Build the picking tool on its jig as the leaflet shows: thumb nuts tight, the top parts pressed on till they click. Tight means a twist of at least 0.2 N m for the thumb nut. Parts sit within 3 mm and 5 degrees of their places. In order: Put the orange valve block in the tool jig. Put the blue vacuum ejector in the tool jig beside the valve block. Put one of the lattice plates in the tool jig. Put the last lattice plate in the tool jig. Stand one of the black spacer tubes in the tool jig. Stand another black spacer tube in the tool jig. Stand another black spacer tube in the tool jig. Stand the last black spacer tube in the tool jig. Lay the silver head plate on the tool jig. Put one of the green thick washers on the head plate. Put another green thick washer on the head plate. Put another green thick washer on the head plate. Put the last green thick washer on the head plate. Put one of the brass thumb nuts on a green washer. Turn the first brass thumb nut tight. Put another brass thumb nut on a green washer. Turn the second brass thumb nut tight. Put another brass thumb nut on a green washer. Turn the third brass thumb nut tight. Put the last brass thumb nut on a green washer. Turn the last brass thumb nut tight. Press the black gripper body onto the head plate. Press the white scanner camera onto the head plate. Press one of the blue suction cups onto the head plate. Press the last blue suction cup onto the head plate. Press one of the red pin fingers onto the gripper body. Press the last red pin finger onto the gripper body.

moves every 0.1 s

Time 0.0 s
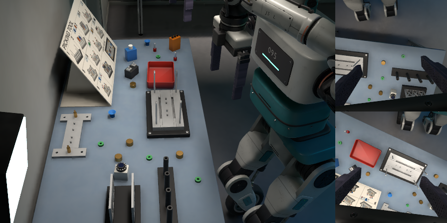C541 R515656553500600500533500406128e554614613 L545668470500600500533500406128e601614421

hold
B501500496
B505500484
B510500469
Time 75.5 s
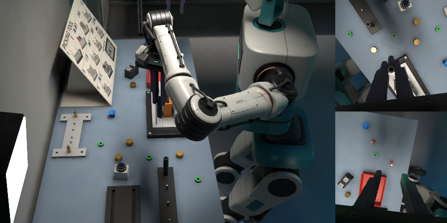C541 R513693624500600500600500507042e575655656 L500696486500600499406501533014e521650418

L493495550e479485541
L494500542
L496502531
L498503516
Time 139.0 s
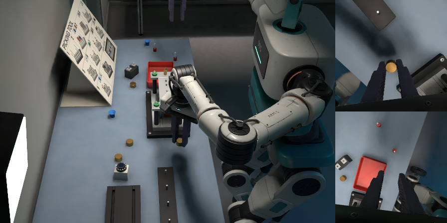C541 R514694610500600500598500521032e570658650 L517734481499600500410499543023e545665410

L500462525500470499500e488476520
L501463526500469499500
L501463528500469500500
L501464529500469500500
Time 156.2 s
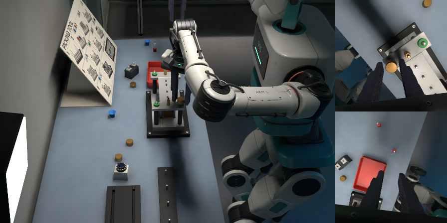C541 R515694610500600500598500521032e570658650 L517715507500600500405500530034e533653433

L500500500500442500500
L501499500500442500500
L500500500500442500500e503490501
L500500500500442500500
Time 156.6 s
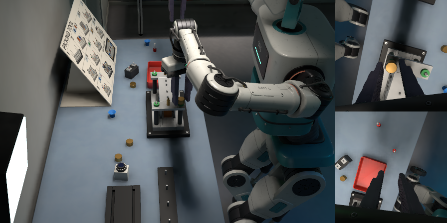C541 R514694610500600500598500521032e570658650 L518715507500600500417500444034e535648434

L500499500500442500500e504488501
L500500500500442500500
L500500500501442500500e505488501
L500500500501442500500
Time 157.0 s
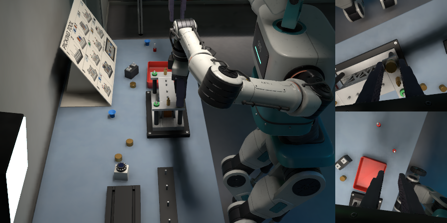C541 R514694610500600500598500521032e570658650 L517715507500600500492500400034e537643434

L500500500500442500500
L500500500500446500466e505487503
L500500500500467500500
L500500500500489500500
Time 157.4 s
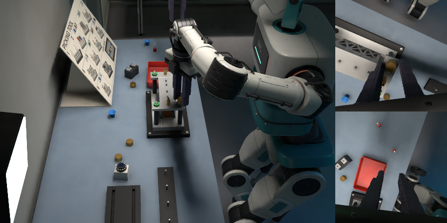C541 R514694610500600500598500521032e570658650 L517715507500600500561500421024e539638435

hold
hold
hold
L500500500500525500500
L500500500500550500500
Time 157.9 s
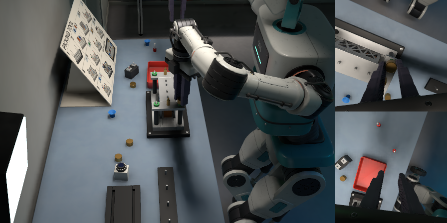C541 R514694610500600500598500521032e570658650 L517715507500600500557500418024e538639435

L500500500500557500500e495513497
L500500500500558500500
L500500500500558500500e496511498
L500500500500558500500
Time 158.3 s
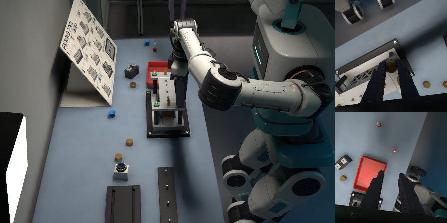C541 R514694610500600500598500521032e570658650 L517715507500600500473500404024e536645434

L500500500500558500500e497509499
L500500500499558500500
L500500500499558500500
L500500500500558500500e497510500
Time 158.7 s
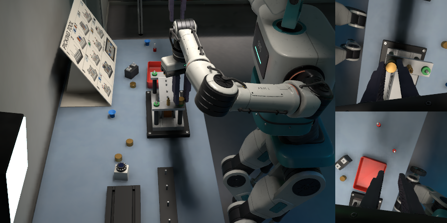C541 R514694610500600500598500521032e570658650 L517715507500600500408500460024e534650434

L500500500500558500500
L500500500500558500500
L500500500500558500500e498507500
L500500500500558500500
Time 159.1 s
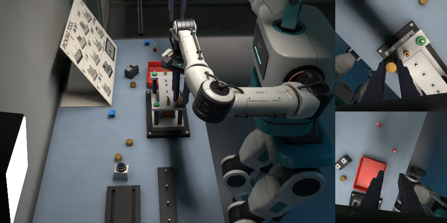C541 R514694610500600500598500521032e570658650 L517715507500600500417500556024e533654433

L500500500500558500500
L500500500500558500500e498507501
L501500500500558500500
L500500500500558500500
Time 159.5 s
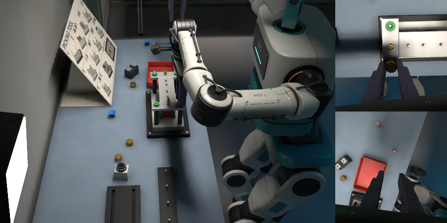C541 R514694610500600500598500521032e570658650 L517715507500600500492500600024e532658434

L500500499500559500500e498507502
L500500499500559500500
L500500499500558500500
L500500500500554500510e499504501
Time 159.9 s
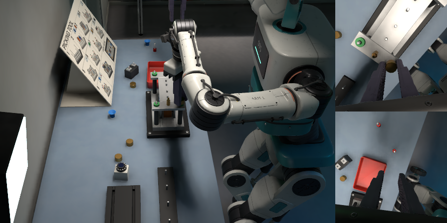C541 R514694610500600500598500521032e570658650 L517715507500600500573500568024e531662434

L500500500500533500500
L500500499500511500500
hold
L500500500500496500500
